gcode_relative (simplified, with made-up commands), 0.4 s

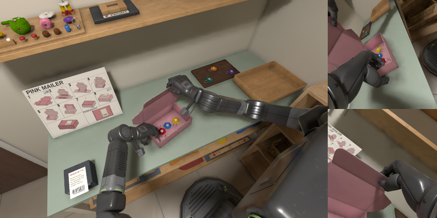R 564 -55 1087, 67 1 -74, 74 1 67, 0, tips 16 39 124, 22 52 125, 5 52 124, -12 53 121, -27 57 109. L 489 142 909, 1 -6 -100, -5 100 -6, 40, tips 15 -19 124, 21 -75 125, 3 -74 125, -12 -75 121, -28 -76 110. Base. Camera 156 289 1640, 48 -35 -80, -64 -77 -4

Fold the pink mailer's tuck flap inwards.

T1 G91 G1 X-4.0 Y-0.1 Z-23.5 A0.4 B-16.6 C-0.6 S0.0
T1 M100 (ring) -0.7 3.4 1.8
T1 M100 (little) -1.2 1.4 0.5
T2 G91 G1 X-1.6 Y0.0 Z0.9 A0.0 B0.0 C0.0 S40.6
T2 M100 (index) 0.5 1.1 -1.1
